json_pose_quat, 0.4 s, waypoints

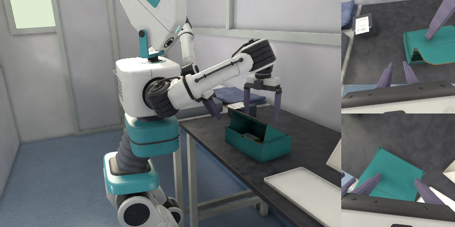R 502 -74 154, 0 1 -100, 51 -86 -1, 120. L 367 81 123, 50 9 -86, 18 -98 0, 37. Base. Camera -151 -1085 575, 24 92 -32, 96 -27 -5
{"right": {"position": [0.502, -0.074, 0.154], "rotation": [0.004, -0.965, -0.263, -0.001], "gripper": 0.120}, "left": {"position": [0.367, 0.081, 0.123], "rotation": [0.023, -0.960, -0.089, -0.264], "gripper": 0.037}, "base": [0.000, 0.000, 0.000]}

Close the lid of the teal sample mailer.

{"right": {"position": [0.487, -0.078, 0.108], "rotation": [0.001, -0.965, -0.262, -0.001]}, "left": {"position": [0.340, 0.069, 0.149], "rotation": [0.016, -0.983, -0.089, -0.162], "gripper": 0.055}}
